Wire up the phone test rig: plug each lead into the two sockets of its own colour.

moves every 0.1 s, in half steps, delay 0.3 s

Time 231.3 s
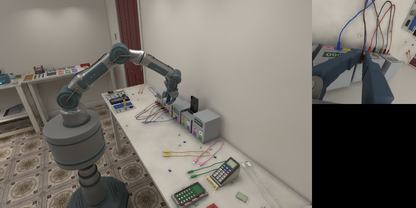C528 R519656548482591537460459582010e447552511

R576514540
R560518532495502497500
R536518518
R516516509
R503512504
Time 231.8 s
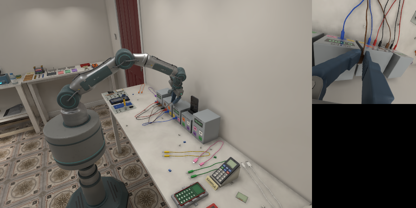C528 R531658553484594530459466585010e452561516

R498508502
hold
R496502501
hold
hold
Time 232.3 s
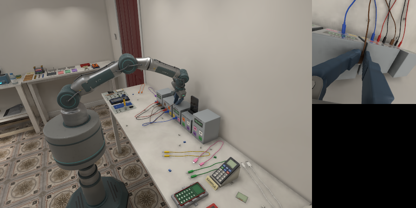C528 R535662555486594530459466585010e456568517

R496502501500498500503
hold
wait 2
R496504501493500497500
R496506501484500491500
R496510501476500488500
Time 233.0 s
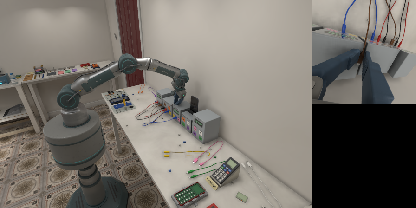C528 R534662555485594530459466585013e456569517

R496510501471500487500
R498512498469500485500
R499512496469500485500
R499510496478500488500
R498506498489500494500
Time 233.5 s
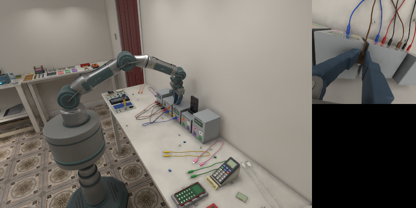C528 R535663555493599513457485589013e453566522

hold
R498504498
hold
R498504498500500500494
R498504498500500500494
R498504498502500500494
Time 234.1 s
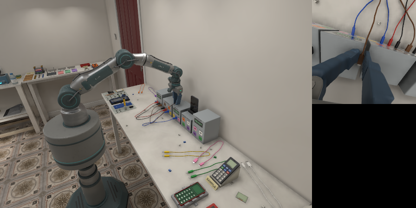C528 R535664555500600500456501590013e451564527

hold
hold
hold
hold
hold
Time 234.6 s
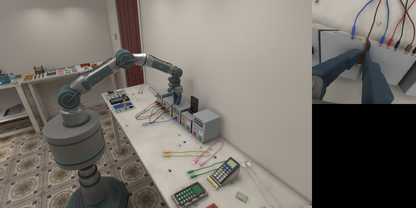C528 R535664554500600500456500590012e451563527

hold
R496500501
R496494503
R494484501
R485474496
R454474479
R426480468
R418480482
R426478507500500502500
R428480531501500504500
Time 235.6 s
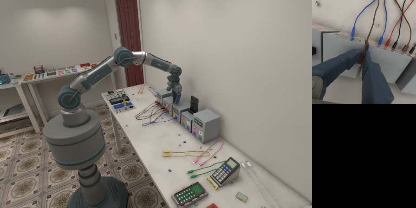C528 R532661554501600500456500590012e448558526

R420484542
R409492550503500504500
R406502555
R412520558505500503500
R425536557
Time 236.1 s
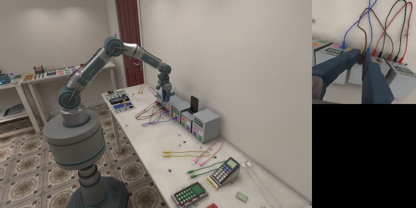C528 R513657556500600501456499590012e436543525

R457558544505500503500
R493574530
R525572516504500501500
R540556511
R542536507
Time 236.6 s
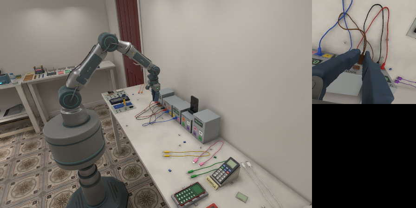C528 R494663569498600503456496590012e429539532

R534524506
R519512505
hold
hold
hold
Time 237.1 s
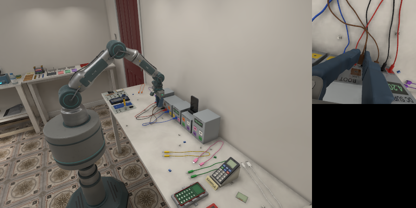C528 R502677573497600505456494590012e438551536

hold
R500498498
hold
R500496498
hold
hold
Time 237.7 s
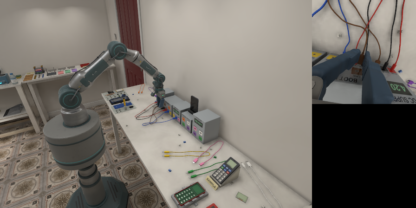C528 R503678573498600505456494590012e439552536

hold
R511498504
R522498510
R524500512
R518498509
R511496504
R509496505
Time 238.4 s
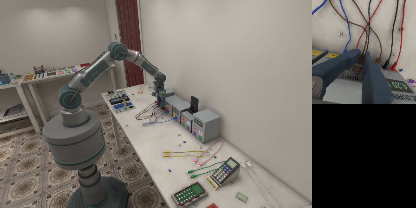C528 R505678574497600505456494590012e440554537

R515494508502500498500
R522492510503500495500
R526490512
R529488513503500493500
R529488513
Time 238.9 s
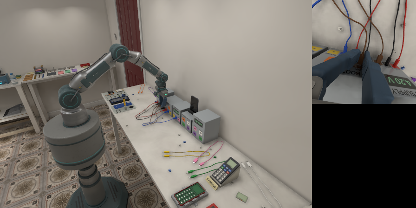C528 R508678575497600505457494590012e442557537

R531486515505500491500
R533486515
hold
hold
hold
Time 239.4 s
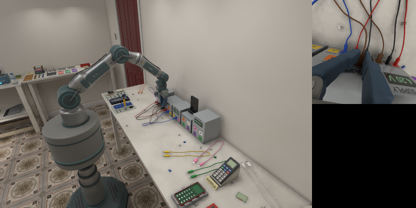C528 R509678576497600505456494590012e443559538

R513492506503500491512
R502496502
R496492499
R494488489502500498500
R485470486
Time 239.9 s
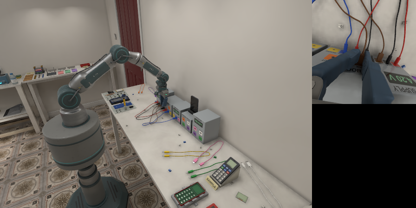C528 R509678576498600506456494590012e442558538

R477450484
R475442474502494500500
R479448459502486500500
R489466433502470502500
R495480410503456504500
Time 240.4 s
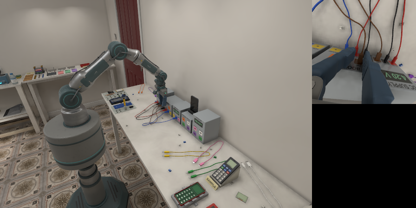C528 R507673575500600507456494590024e438551536

R500494392503444508500
R501500388503438508500
R501506388503430508500
R504508390503428508500
R504510392501426508500
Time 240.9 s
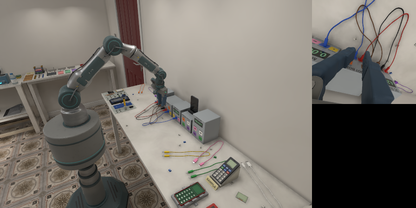C528 R505665557496599509433490574024e436543525

R505510396500426510500
R503510398500426510500
R503510400497426509500
R503510400497426507500
R504508402495426507500
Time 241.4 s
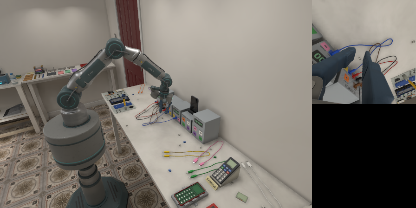C528 R506668530484598506404483521024e442545512

R505508400493426507500
R505508400493426507500
R507508397493426507500
R508508393491426506500
R508510391490426504500
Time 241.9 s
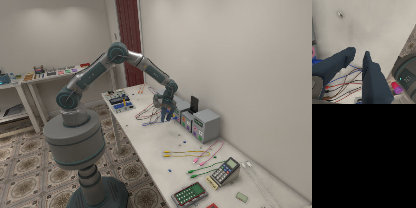C528 R507671504477597492412475460024e447550504

R508512389490426502500
R510516391490432502500
R509520395490438500500
R507526410492448499500
R504530426494460499500
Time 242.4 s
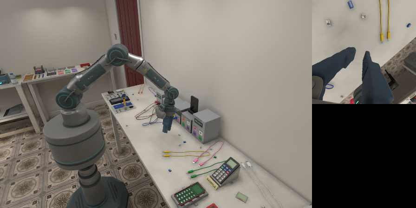C528 R510674477483595473454468417024e448550496

R499534449496474499500
R497534468496484499500
R496520487498492498500
hold
hold
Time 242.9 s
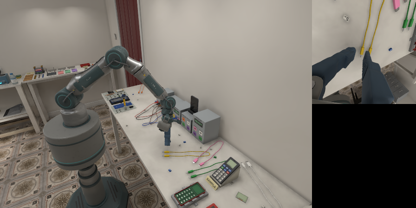C528 R511681456495593463491463407024e448552488

hold
hold
hold
hold
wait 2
R499514496500498498488
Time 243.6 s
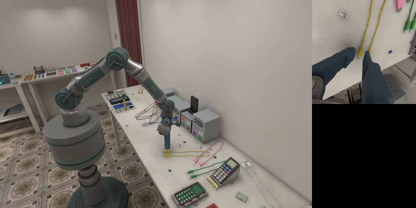C528 R511684454497593462494462408024e449553487

R500532490
R498538488500498500500
R497528492
R495518495
R493514497
R496510499
R496508501
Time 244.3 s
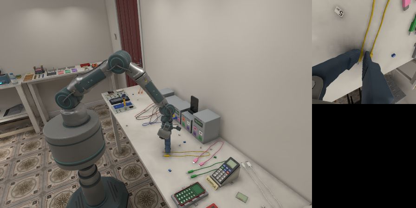C528 R511690452498593462495462408012e452558485

hold
hold
R496510499500500500496
hold
R496510499500500498496
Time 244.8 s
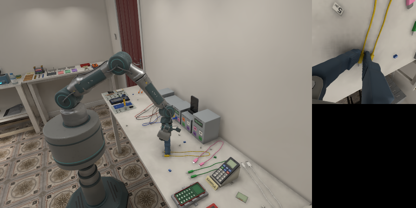C528 R511693452498593462495462407011e452559485

hold
R496510499500500500500
hold
R496504499
R496494499
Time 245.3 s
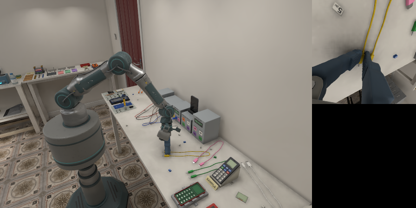C528 R511693452498593462495462408008e452559485

R496480499
R496464501
R496460503
hold
hold
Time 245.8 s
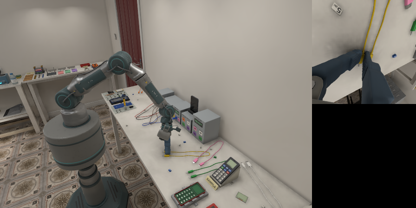C528 R511691451498593462495462408008e452558485

hold
hold
R482484479
R466470457
R451450437
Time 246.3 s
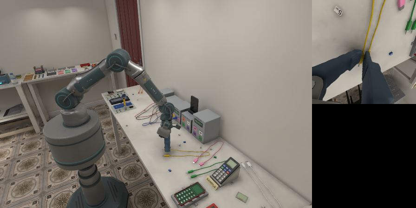C528 R511687451498593462495462408008e450555485

R449434438
R461410448
R476392466500502500500
R491380483506516499500
R499378496514532500500
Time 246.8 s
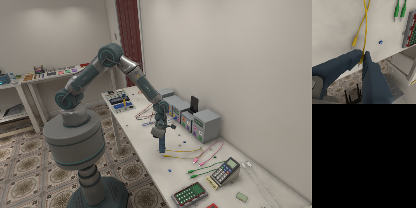C528 R502677439498593462495462407008e443547480

R503380504520548499500
R503384508524562496500
R502390514523570492500
R503394518521574490500
R502400524518574489500
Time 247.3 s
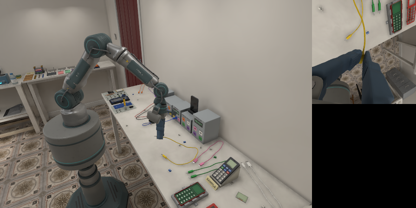C528 R501648437492596473472472408008e430534478

R503404528518574487500
R501408532516572485500
R503410532513572484500
R504408536511572482500
R504406536509572480500
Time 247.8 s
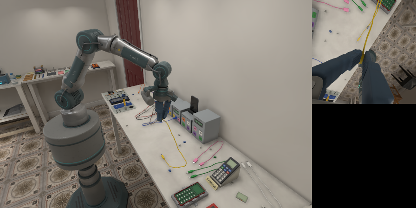C528 R502623442493600495420491440008e423529476

R504402534507570479500
R504404534505566479500
R503408532501558480500
R503416528499550480500
R502430522497536484500
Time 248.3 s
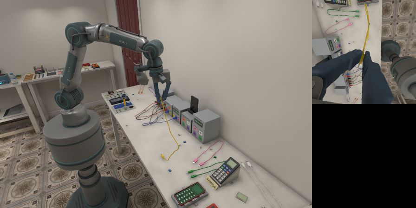C528 R504600450510599502401510498008e410520480

R499446516498524488500
R499470508499514494500
hold
hold
hold
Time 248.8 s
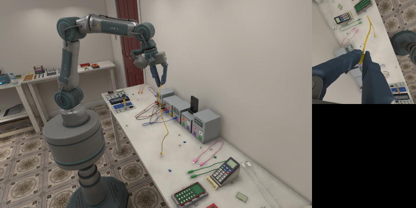C528 R505583456523597495408524531008e399515486

R496496503
hold
hold
hold
hold
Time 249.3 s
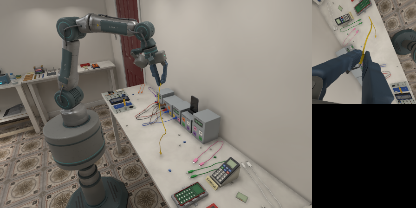C528 R505582456523597495408524532008e399514487

R481502521499508496500
R467508542499516492500
R455510560500526490500
R454512563502532489500
R456514562505536491500
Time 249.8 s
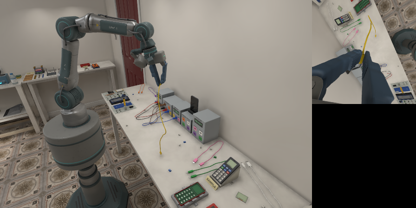C528 R504583458524597494410525535008e398514488

R458516562505538491500
R457516560507538491500
R457516560509538492500
R458518562511538496500
R460524566513538502500
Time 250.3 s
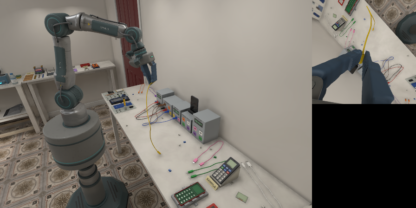C528 R494586472530595488424531557008e382510494

R461534570513538506500
R462542575514536508500
R460556586514526510500
R458568596514514510500
R461576602512506510500
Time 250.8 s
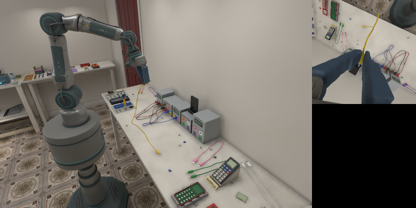C528 R484594490526596486451526583008e375509497

R465580603510502512500
R474588600508500513500
R485596592508498513500
R501606579508498513500
R516612568509498515500
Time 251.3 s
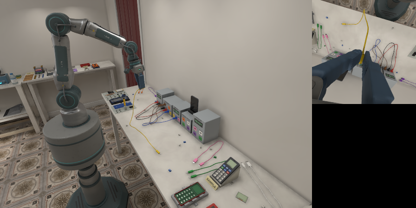C528 R475612514516598492458514590008e379509500

R526616558507498515500
R534618555506500513500
R541616550506500509500
R549614548507500505500
R558610545509498503500
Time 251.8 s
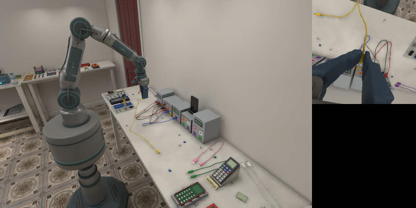C528 R478640533504600497456504590008e401516509

R566606543509498503500
R576600540
R577594538
R573578534502500498500
R566564529
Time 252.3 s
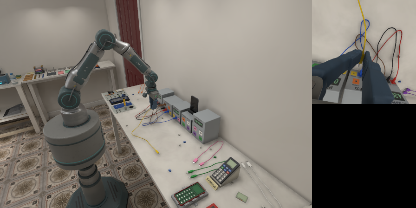C528 R492668544498600502456497590008e428533520

R555546525
R541534517
R524516510
hold
hold
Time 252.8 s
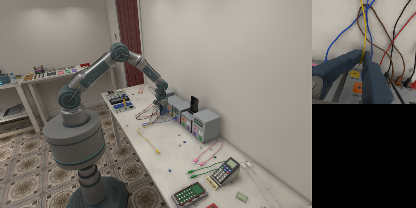C528 R508686552498600502456497590008e444553527

hold
R500498500
R502498502
R515498506
R528498509502500500500
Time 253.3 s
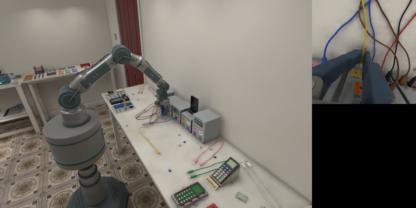C528 R510687553499600503456497590008e446557528

R530498511
R522498510
R516498509
R518498509
R517500507
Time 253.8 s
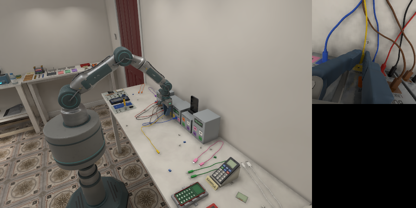C528 R516687555498600503456496590008e448560528

hold
hold
hold
R500498500500502500507
hold
hold
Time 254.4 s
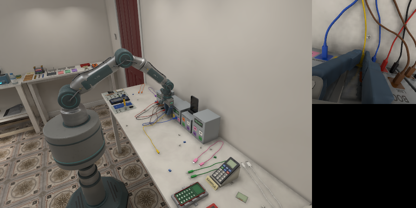C528 R518687557498600503456496590008e449563529

hold
R493496497
R489496496502500498500
R474498490510500488500
R463502484519500479500
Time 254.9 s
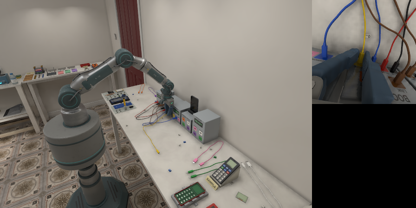C528 R518688557498600503457496590015e449563529

R469506485524502474500
R490510490522504474500
R503508495513502484500
hold
R498496500
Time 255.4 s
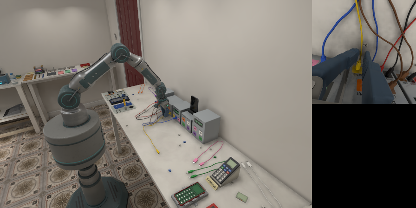C528 R513689554512598516456491589015e445554525

hold
hold
hold
hold
R500498498
hold
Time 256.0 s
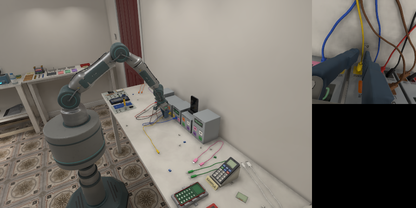C528 R513690554517597520456490589015e445553523

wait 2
R496498501500502500493
hold
R502498502
R509496505
R515494508
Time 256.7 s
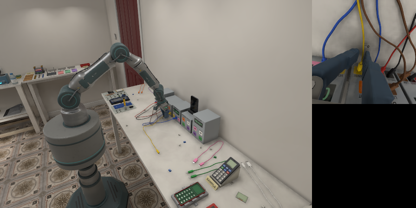C528 R513690554517597520456490589015e445553523

R520490511
R525488514
R533484517
hold
hold
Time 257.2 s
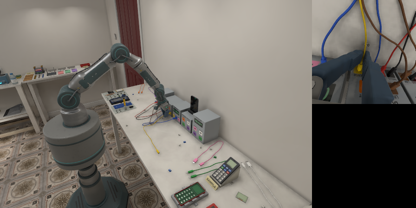C528 R514690554516597519457489590005e446554524

hold
R515492506503500491518
R500496498
R493494497
R487486496
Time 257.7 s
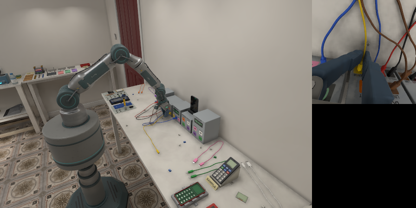C528 R514690554514597519458489590005e446555524

R478470490
R470454481
R466448469500504500500
R469448459503512504500
R471458434503524506500
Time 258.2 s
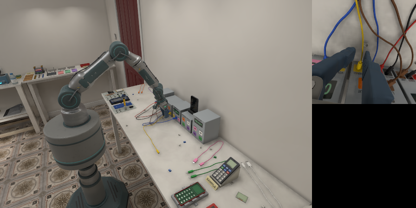C528 R512686553518596520457490590024e444551523

R472470409503536508500
R472484393506546509500
R475490387508554511500
R478496384510558510500
R478498384510562510500
